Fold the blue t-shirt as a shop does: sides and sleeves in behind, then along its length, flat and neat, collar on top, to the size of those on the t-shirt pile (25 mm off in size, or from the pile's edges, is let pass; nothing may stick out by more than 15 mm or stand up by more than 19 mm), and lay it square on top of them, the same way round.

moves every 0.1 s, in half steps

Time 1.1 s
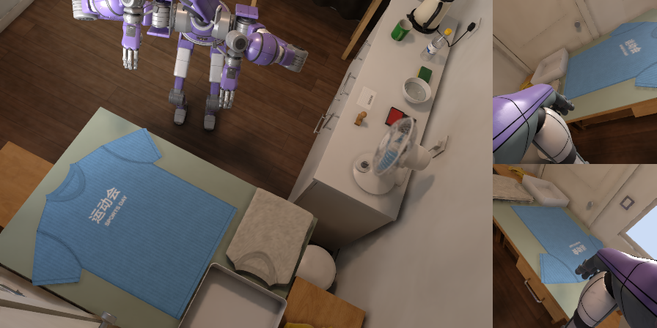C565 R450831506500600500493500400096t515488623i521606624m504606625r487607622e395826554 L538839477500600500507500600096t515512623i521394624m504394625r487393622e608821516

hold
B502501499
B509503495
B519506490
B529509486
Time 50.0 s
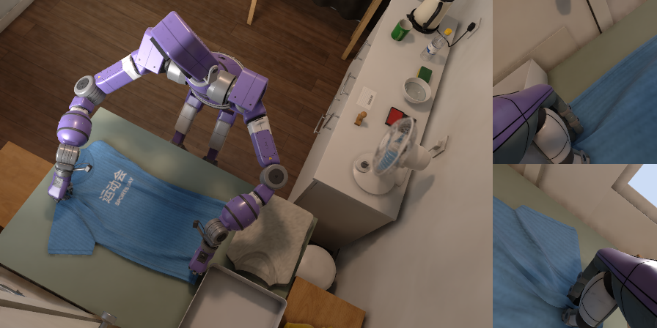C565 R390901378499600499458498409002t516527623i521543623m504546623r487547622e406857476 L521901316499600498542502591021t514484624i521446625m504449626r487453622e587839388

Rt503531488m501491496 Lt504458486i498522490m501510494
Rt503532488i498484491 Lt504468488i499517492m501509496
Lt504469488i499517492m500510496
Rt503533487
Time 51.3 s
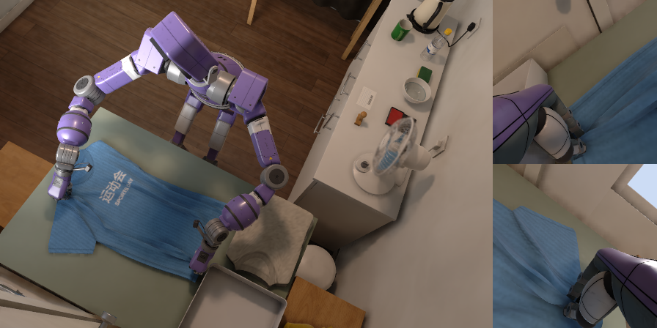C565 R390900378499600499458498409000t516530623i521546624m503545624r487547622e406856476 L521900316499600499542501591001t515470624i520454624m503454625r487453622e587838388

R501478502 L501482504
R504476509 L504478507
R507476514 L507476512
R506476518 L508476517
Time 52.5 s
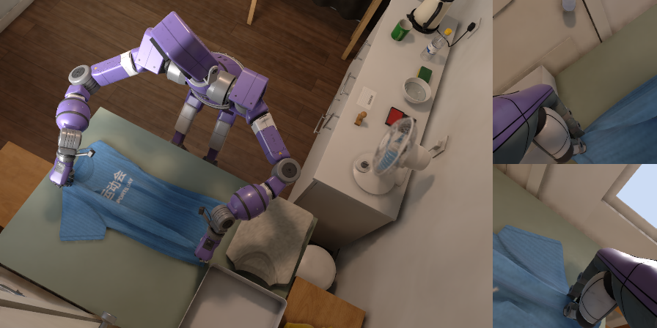C565 R394886387499600499458499409000t516530623i521546624m503545624r487547622e401851484 L525886325499600499542501591001t515470624i521454624m503454625r487453622e597832392

R506478518 L508476517
R506478518 L508478517
R508478517 L509478515502500499500
R504486509 L504486509
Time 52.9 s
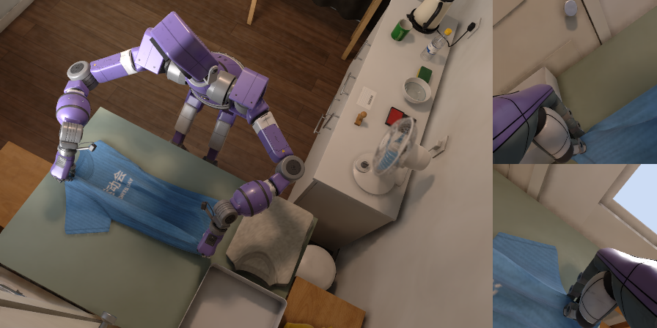C565 R395881391499600499458499409000t516530623i521546624m503545624r487547622e399849487 L527881329500600500542500591001t515470624i521454624m503454625r487453622e600829393

hold
L500500500
R500500500
hold
hold
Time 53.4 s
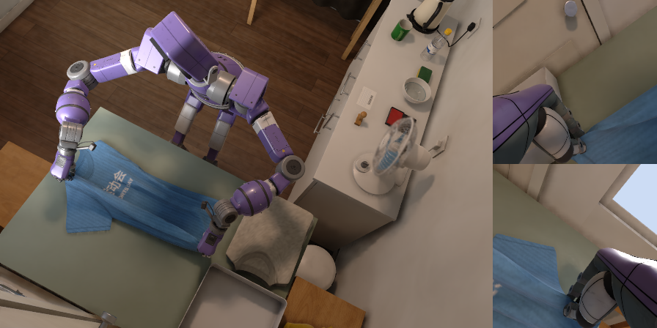C565 R395880391499600499458499409000t516530623i521546624m503545624r487547622e399849487 L527881329500600500542500591001t515470624i521454624m503454625r487453622e601829393

hold
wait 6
R506486510 L506486510
R509470521 L509472521
R510462525 L512462524
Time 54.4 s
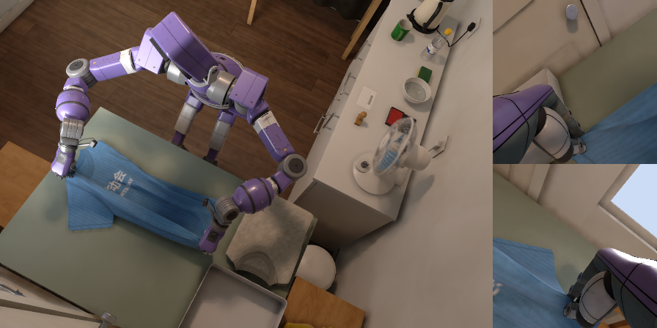C565 R397876394499600499458499409000t516530623i521546624m503545624r487547622e399847489 L529877332500600500542500591001t515470624i521454624m503454625r487453622e602828394

R509464527 L512464526
R510466525 L512464524
R510466525 L510464523
R510464525 L512464524
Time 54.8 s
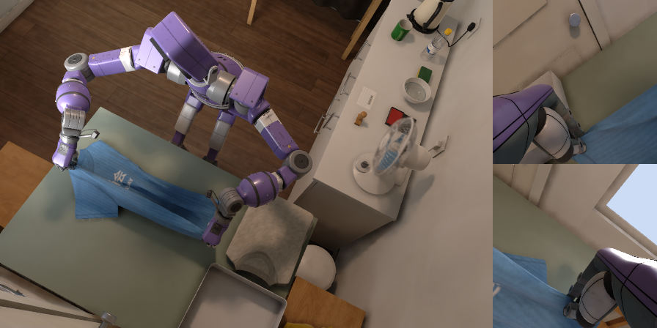C565 R399869399499600499458499409000t516530623i521546624m503545624r487547622e397844493 L531869337500600500542500591001t515470624i521454624m503454625r487453622e606825397

R510464525 L512466526
R510464525 L512464524
R510462525 L512462524
R510464525 L512466526
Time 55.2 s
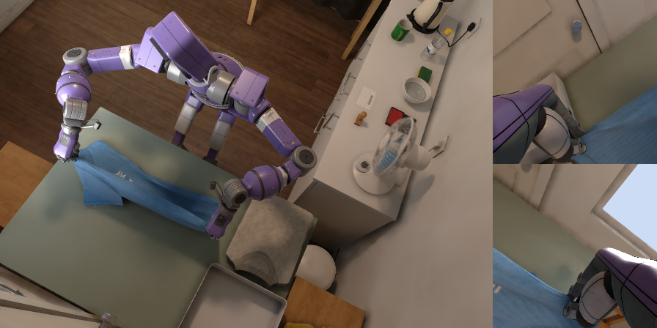C565 R401862405499600499458499409000t516530623i521546624m503545624r487547622e395840496 L534862342500600500542500591001t515470624i521454624m503454625r487453622e610823400

R510466525 L510466523
R510464523 L510464523
R509462523 L510462523
R506458516502500499500 L508458517
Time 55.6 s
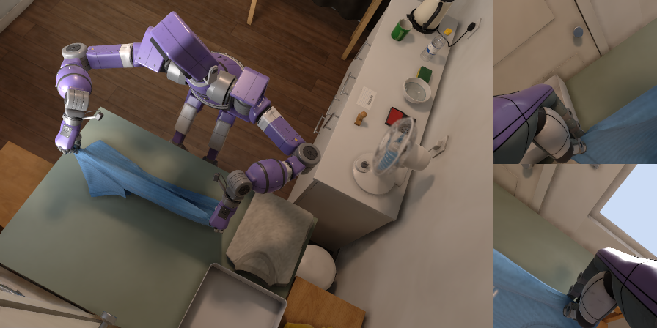C565 R403854410499600499458499409000t516530623i521546624m503545624r487547622e394836499 L536854347500600500542500591001t515470624i521454624m503454625r487453622e613821402

R502454509 L505452505
R499450502 L501452502502500499500
R499450502502500499500 L500450500e492480492
R499450502 L501450502502500499500
